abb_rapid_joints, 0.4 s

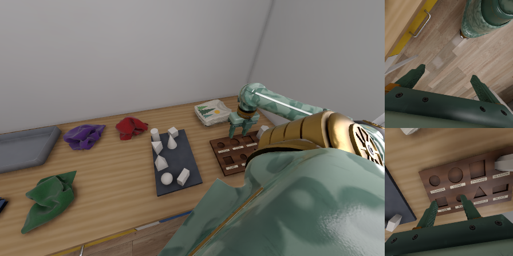R joints -48 55 52 125 108 -116 80, 229 -507 141, 0 0 -100, -58 -81 0, 56. L joints 86 94 -90 137 114 -100 -17, 296 379 194, -1 0 -100, -100 3 1, 110. Torso joints 344. Base. Head -49 46. Camera 117 -61 602, 46 -52 -72, -75 -66 0
T_ROB_R: MoveAbsJ [-48.3,54.8,51.7,125.5,107.8,-116.0,80.3], vmax, fine, tool0;
T_ROB_R: g_MoveTo 55.7;
T_ROB_L: MoveAbsJ [86.5,93.6,-89.8,136.8,114.1,-99.9,-17.2], vmax, fine, tool0;
T_ROB_L: g_MoveTo 110.0;
Set_torso [344.0];
Set_base [0.0,0.0,0.0];
Set_head [-48.7,45.8];

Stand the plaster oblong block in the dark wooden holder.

T_ROB_R: MoveAbsJ [-46.3,65.2,41.7,133.6,105.3,-109.5,91.3], vmax, fine, tool0;
T_ROB_R: g_MoveTo 57.3;
Set_base [0.0,0.1,0.0];
